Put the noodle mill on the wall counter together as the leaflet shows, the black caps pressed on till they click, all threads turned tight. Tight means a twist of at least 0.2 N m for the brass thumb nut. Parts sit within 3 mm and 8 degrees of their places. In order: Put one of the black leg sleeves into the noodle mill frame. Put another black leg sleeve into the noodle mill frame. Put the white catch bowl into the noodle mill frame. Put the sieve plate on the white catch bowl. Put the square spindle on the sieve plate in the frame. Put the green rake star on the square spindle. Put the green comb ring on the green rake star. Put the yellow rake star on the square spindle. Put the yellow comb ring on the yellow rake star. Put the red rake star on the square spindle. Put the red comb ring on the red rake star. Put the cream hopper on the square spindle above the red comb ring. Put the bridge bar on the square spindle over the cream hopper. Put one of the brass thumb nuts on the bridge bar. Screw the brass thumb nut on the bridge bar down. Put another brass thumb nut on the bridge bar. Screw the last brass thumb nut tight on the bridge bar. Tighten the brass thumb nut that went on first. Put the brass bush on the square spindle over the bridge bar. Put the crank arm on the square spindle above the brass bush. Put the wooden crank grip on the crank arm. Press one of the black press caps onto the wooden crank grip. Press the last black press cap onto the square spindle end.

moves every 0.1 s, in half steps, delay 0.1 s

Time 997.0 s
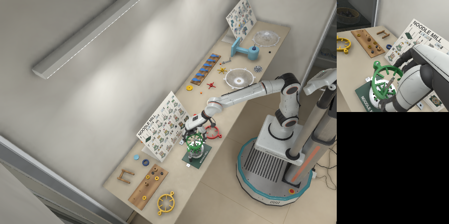C552 R490830443498596472400500507070t522506677i522630678m509564589r486561580l469559572e625758481

R501564501
R503572500
R503570500
R504556501
R503542503
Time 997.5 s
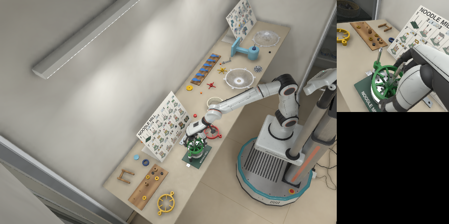C552 R490848443499596472400501507070t522506677i522630678m509564589r486561580l469559572e622759480

R501524501
R501514501
R503506500
Rt500513500i500486501
Rt500505500i500495500
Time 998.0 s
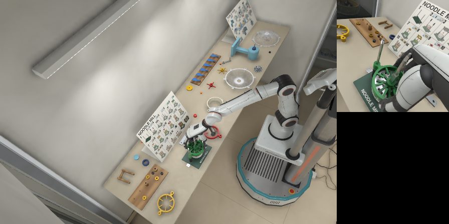C552 R490853443498596472400500507070t522506677i522630678m509564589r486561580l469559572e620759480

Rt500499500i500501500
Rt500499500i500501500
Rt500498500i500502500
Rt500498500i500502500
Rt500493500i500505500m500499503r500499502l500499502
Rt500490500i500507500m500499508r500498506
Ri500504500m500497511r500498505l501497507
